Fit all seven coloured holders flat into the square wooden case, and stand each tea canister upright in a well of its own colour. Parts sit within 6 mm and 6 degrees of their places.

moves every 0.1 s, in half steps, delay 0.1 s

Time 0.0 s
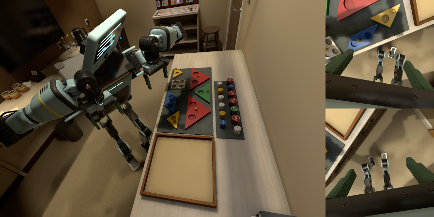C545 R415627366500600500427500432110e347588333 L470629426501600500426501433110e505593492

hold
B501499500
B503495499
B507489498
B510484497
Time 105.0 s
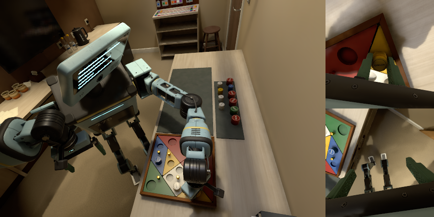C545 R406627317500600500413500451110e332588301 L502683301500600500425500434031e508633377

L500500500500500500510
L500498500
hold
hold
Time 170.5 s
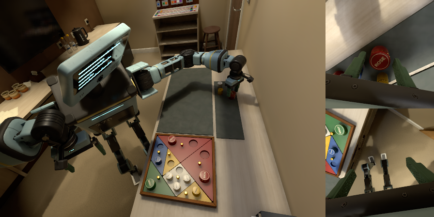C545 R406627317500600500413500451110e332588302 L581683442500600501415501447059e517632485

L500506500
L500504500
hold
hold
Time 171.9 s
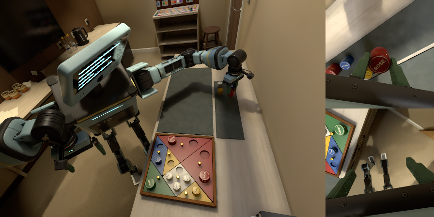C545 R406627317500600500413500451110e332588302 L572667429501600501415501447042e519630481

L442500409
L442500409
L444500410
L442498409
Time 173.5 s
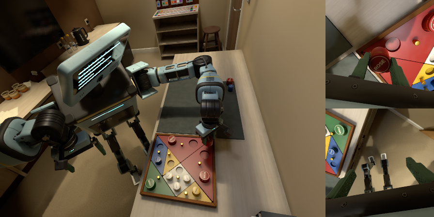C545 R406628317500600500413500451110e332588302 L522668349500600501415501448042e531615426

L487546477
L497544494
L500526500
hold
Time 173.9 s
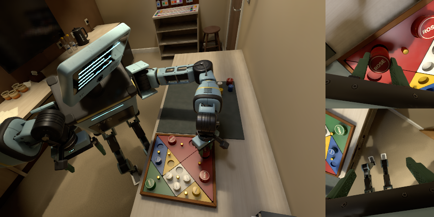C545 R406627317500600500413500451110e332588302 L518677343500600501415500448042e530618419

hold
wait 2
L500500500
L500502500
L500506500
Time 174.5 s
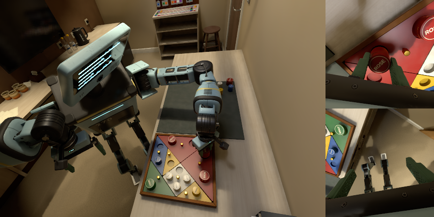C545 R406627317500600500413500451110e332588302 L518678343500600500415500448042e530618419

L500510500
L500510500
L500510500
L500512500
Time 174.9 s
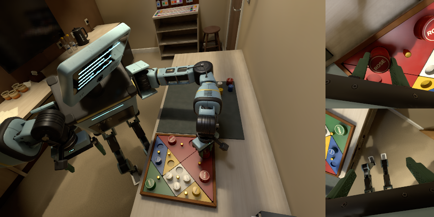C545 R406627317500600500413500451110e332588302 L518680343500600500415500448042e530619419

L500512500
L500512500
hold
hold
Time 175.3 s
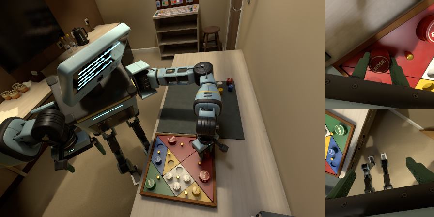C545 R406627317500600500413500451110e332588302 L518683343500600500415500448042e531620419

L500500500500500500511
hold
L501498498
hold
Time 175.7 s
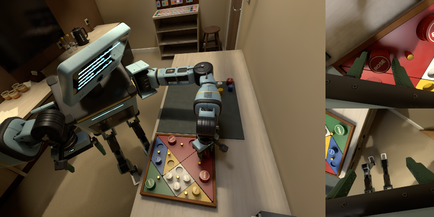C545 R406627317500600500413500451110e332588302 L518683343500600500415500448053e531620419

hold
hold
L499472502
L502444505500500500494
L513440530
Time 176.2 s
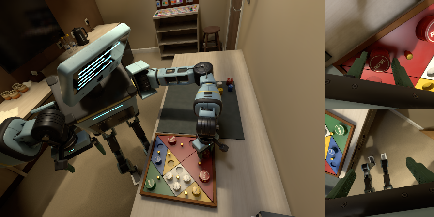C545 R406628317500600500413500451110e332588302 L518680343500600500415500448053e531619419

L525454559500500500500
L536472581e509492584
L540490590
L542498595
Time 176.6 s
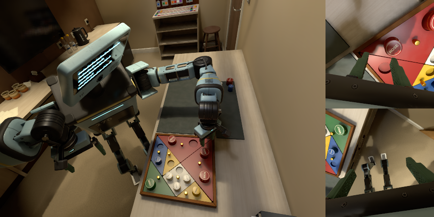C545 R406627317500600500413500451110e332588302 L523670354500600500415500448047e532617431

L541502597
L541502597
L540500594
L542500595
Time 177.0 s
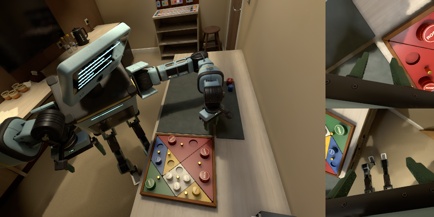C545 R406628317500600500413500451110e332588302 L532670375500600500415500448047e531621452

L542500595
L542502595
L542502595
L542502595e462526566
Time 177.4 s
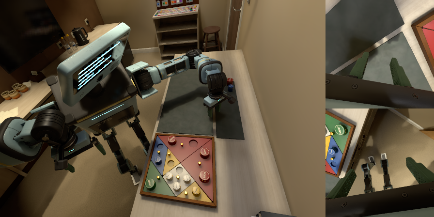C545 R406627317500600500413500451110e332588302 L541669396501600500415500448047e525626471

L542500595e463528560
L542500595e463524555
L542502595e465520547
L540502594e466516541
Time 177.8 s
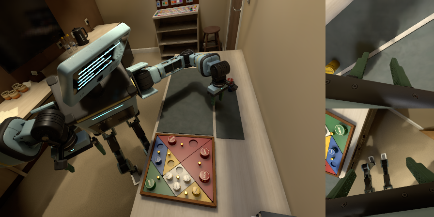C545 R406627317500600500413500451110e332588302 L550669418501600500415500448047e517632485

L542500595500498500500e467504539
L541502593e468486537
L540506590e472488530
L535510578
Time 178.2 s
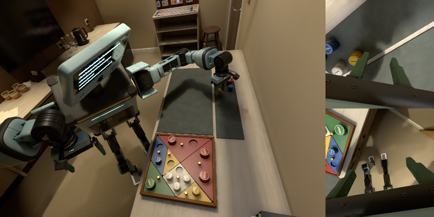C545 R406627317500600500413500451110e332588302 L559670438500600500415500447047e509633494

L527520560
L517530541
L510532524
L504520509
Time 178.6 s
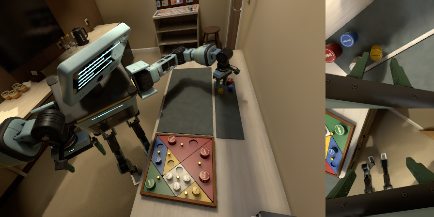C545 R406628317500600500413500451110e332588302 L565674452500600500415500447047e505632498

L502506501
hold
L500500500
L500502500
L500512500
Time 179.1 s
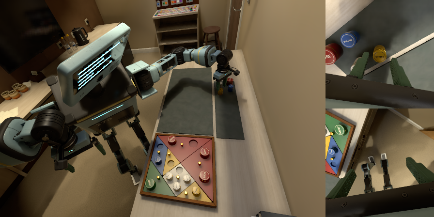C545 R406627317500600500413500451110e332588302 L566677454500600500415500447047e504632499

L500524500
L500532500
L500532500
L500524500
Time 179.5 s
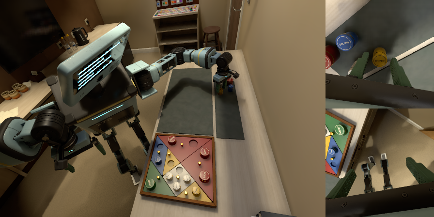C545 R406627317500600500413500451110e332588302 L566682454500600500415500447047e504632499

L500514500500500500475e497508501
L499508502
L500504500
hold
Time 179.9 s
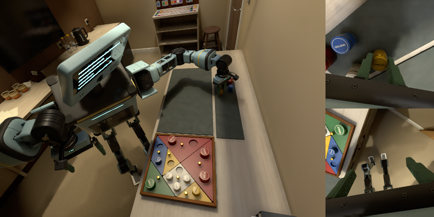C545 R406627317500600500413500451110e332588302 L566685454500600500415500447031e503633499

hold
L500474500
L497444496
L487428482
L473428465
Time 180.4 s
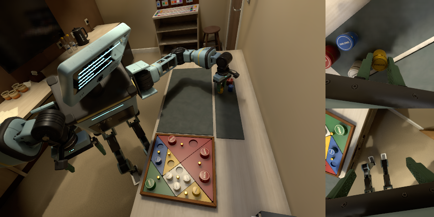C545 R406627317500600500413500451110e332588302 L566679453500600500415500447031e504632499

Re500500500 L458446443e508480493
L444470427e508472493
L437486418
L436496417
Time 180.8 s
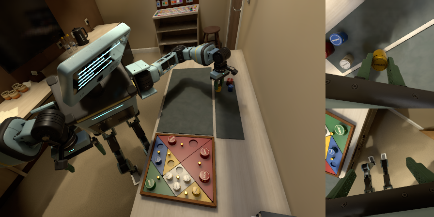C545 R406627317500600500413500451110e332588302 L557667442501600501415501447031e506628498

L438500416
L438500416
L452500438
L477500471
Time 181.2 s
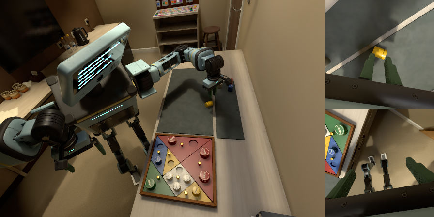C545 R406627317500600500413500451110e332588302 L543667424501600501415501447022e511626492

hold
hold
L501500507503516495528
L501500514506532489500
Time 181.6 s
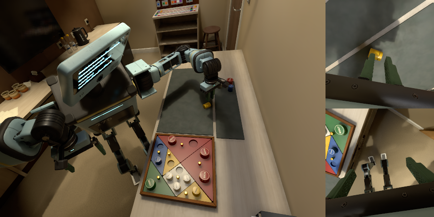C545 R406627317500600500413500451110e332588302 L540667420500600500415501447022e512626491

L502500522510546485500
L503500524514556483500
L505504523517560482500
L506508522520560484500e489500512
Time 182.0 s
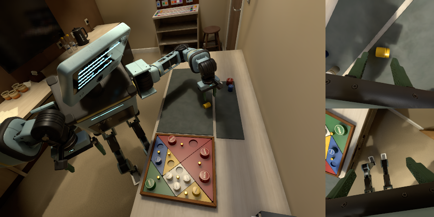C545 R406627317500600500413500451110e332588302 L540667424512599506403513478050e510625493

L506514519522562485500e489502512
L505518516523560487500e490500510
L504522514527558487500
L504522509529558488500
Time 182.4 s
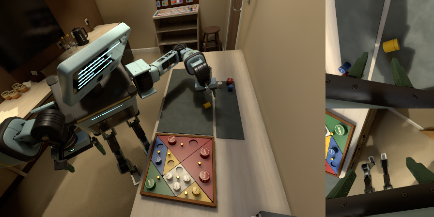C545 R406627317500600500413500451110e332588302 L541669428527595512406524526050e507625496

L504518505531556489500
L504516505533554490500
L505514503536554492500e510492490
L505514503538552493500e511498492
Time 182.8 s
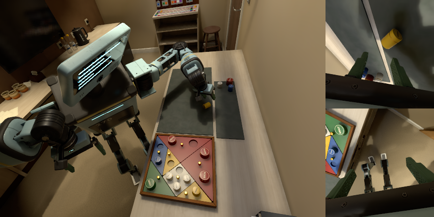C545 R406627317500600500413500451110e332588302 L542674430542589519429519568050e508622495

L504512502532544495500
L502512501524532497500
L502506501513516498500
hold
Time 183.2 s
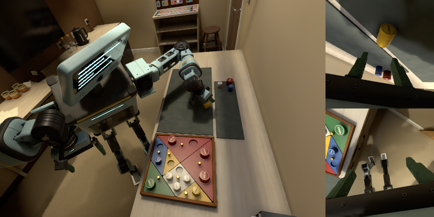C545 R406627317500600500413500451110e332588302 L543676430553582524456501590050e510621493

L500500500500500500500
hold
L498502499
L494512494
L489524492
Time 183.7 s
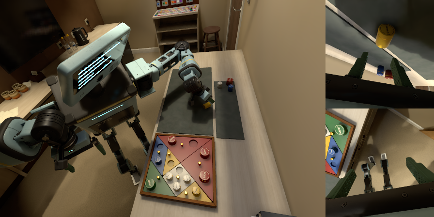C545 R406627317500600500413500451110e332588302 L543677430553581525458500591050e510621493

L486532492
L484536491
L484534491
L487526495
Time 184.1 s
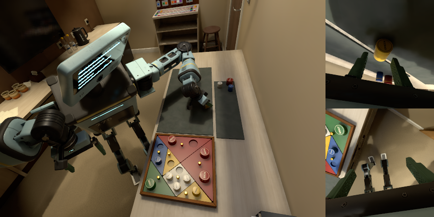C545 R406627317500600500413500451110e332588302 L540684428553581525458500591050e513622490

L492518498
L495512497500502500472
hold
L498502499
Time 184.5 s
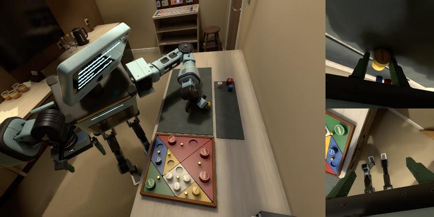C545 R406627317500600500413500451110e332588302 L538688427554581524459500591031e514622488

L500502500
hold
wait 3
L505490503
L511476506
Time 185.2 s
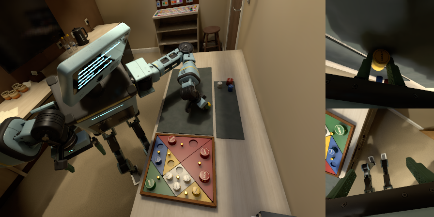C545 R406627317500600500413500451110e332588302 L538688427554581524459500591031e515622488

L516464509
L517458507496496503500e483502523
L508458498476486510500
L497466485456476517500
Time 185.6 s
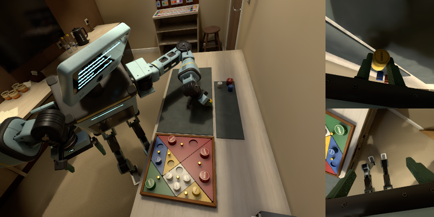C545 R406627317500600500413500451110e332588302 L541681429553582524458501591031e512621491

L491474475452472522500
L488482468454474523500
L487486466455476524500
L488486464456478526500e482520517
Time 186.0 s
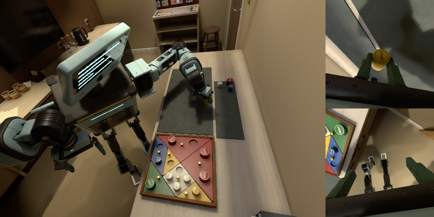C545 R406627317500600500413500451110e332588302 L539675424537593503440521577031e505623498

L486488458457480529500e487522511
L485494453459480530500e493516505
L484494450460482531500e494516506
L484494450460484533500e493520508
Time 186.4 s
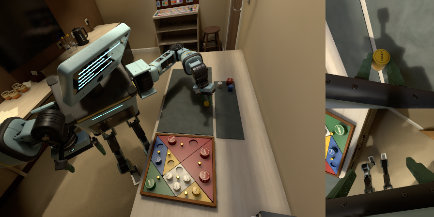C545 R406628317500600500413500451110e332588302 L536673415518596477423528557031e502626501

L483498452459484534500
L483502452460488535500
L485502453460490535500
L485502456459490537500
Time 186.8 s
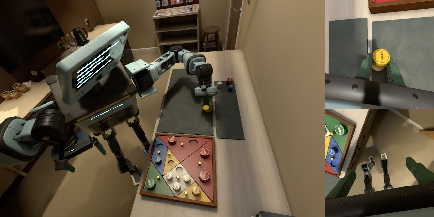C545 R406628317500600500413500451110e332587302 L532672404498586450411521540031e501630501

L484514457457492542500e496536498
L487530461459496542500
L493544476474498527500
L497550494491500509500
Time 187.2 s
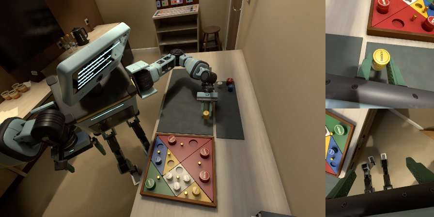C545 R406628317500600500413500451110e332588302 L529676394478563425405503530031e501637501

L497532501
L497510501
hold
hold
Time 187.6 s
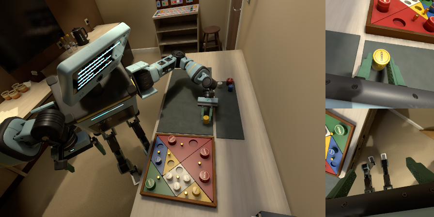C545 R406627317500600500413500451110e332588302 L529683393476559423405501530031e501638500

L500500500
L500506500504500500500
L501510498510500499500
L499512497511500497500
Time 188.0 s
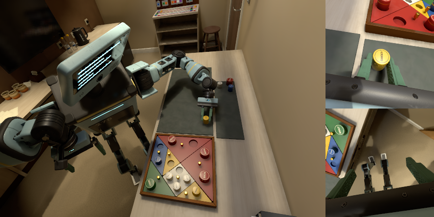C545 R406627317500600500413500451110e332588302 L529683393476561424405500530031e502638500

L498512499508500498500
L500512500
L500512500
L500512500
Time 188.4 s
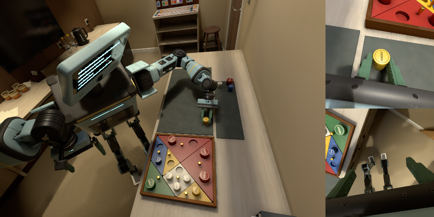C545 R406627317500600500413500451110e332588302 L529686393477564427405500530031e504636499

L500500500
hold
hold
hold
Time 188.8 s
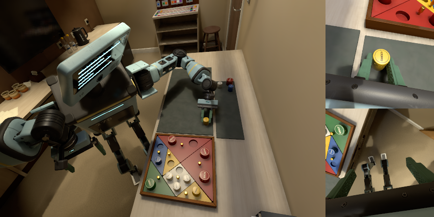C545 R406627317500600500413500451110e332588302 L529686393477564427405500530031e504636499

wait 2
L500500500502500501516
L500498500
L500498500500500500500
hold
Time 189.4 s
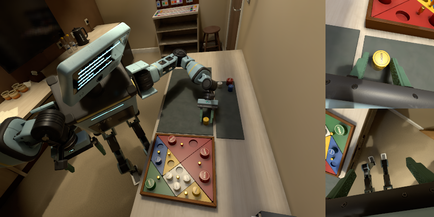C545 R406627317500600500413500451110e332588302 L529686393477565427405499530047e504635498

hold
L500484500
L500466500
L500452500
L500444500503500499500
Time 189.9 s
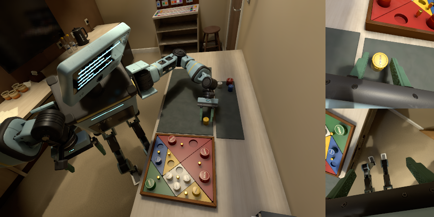C545 R406627317500600500413500451110e332588302 L529682393477565427405500530047e503635499

L499454497514500496500
L499466497528500490500
L499472497535500490500
L499478497535500490500
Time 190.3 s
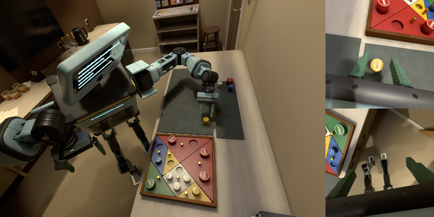C545 R406627317500600500413500451110e332588302 L529672393480573435405500530047e506631498

L498494495536502488500
L499510493536502488500
L499518493536500488500
L498520495538500489500
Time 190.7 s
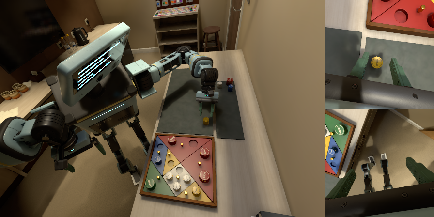C545 R406627317500600500413500451110e332588302 L529671392487590458405500531047e514627489

L500518500537500490500
L502518505535502490500
L502518508536502488500
L502516508533500489500
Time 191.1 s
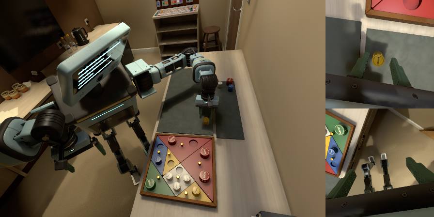C545 R406627317500600500413500451110e332588302 L529675392494599484405500531047e522626477

L500510504520500493500
L499504502506500497500
hold
hold
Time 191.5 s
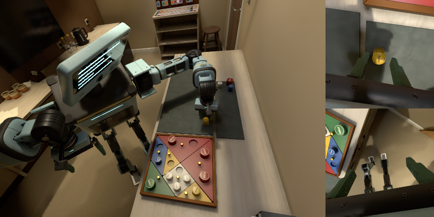C545 R406627317500600500413500451110e332588302 L529677393500600500405500531047e525626470

L503508504
L504518509
L502532508
L501538503
